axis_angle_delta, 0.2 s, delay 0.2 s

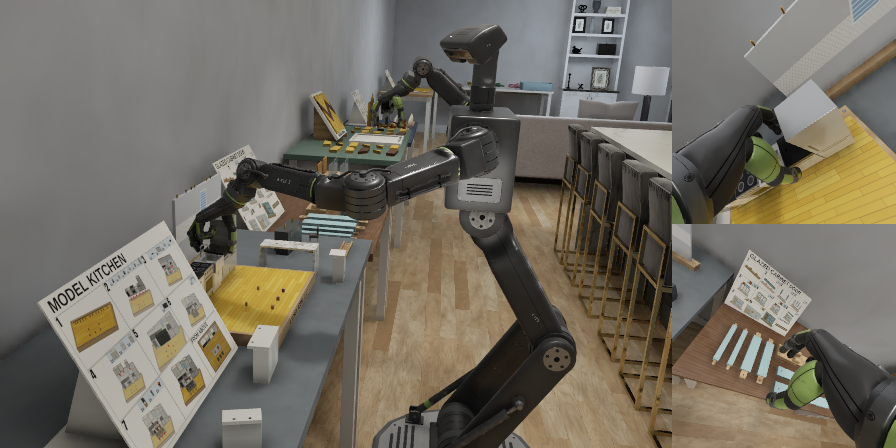R 301 -499 318, 1 -1 -100, 98 -17 1, 68, tips 15 5 125, 24 88 126, 6 88 125, -10 40 66, -22 39 59. L 653 296 89, 0 1 -100, -100 3 0, 63, tips 15 -8 124, 24 -85 125, 7 -86 125, -10 -40 66, -21 -40 59. Base. Camera 144 1756 598, 14 -95 -28, -99 -15 4

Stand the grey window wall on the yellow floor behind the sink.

right position: 0.0 0.0 0.0; gripper: 6.8; thumb: 0.0 0.0 0.0; middle: 0.0 0.0 0.0; ring: 0.0 0.0 0.0; little: 0.0 0.0 0.0
left position: 0.1 0.0 2.6; gripper: 6.3; thumb: 0.0 0.0 0.0; index: 0.0 -0.1 0.0; middle: 0.0 -0.1 0.0; ring: 0.0 0.0 0.0; little: 0.0 0.1 0.1
base: 0.0 0.0 0.0
